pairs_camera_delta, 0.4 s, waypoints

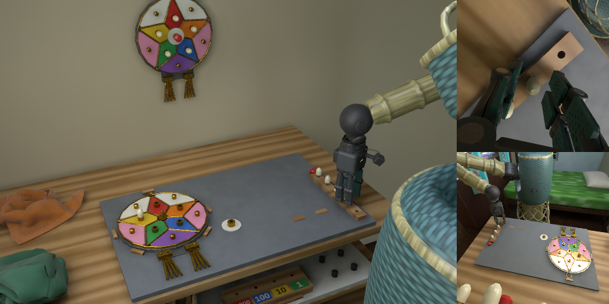R 342 118 1377, 3 88 48, -62 39 -68, 38. Camera 1626, -3 -87 -49

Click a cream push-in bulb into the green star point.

position x=+0 y=+0 z=+0 rotation rx=+0.0 ry=-0.2 rz=+0.4 grip=-38
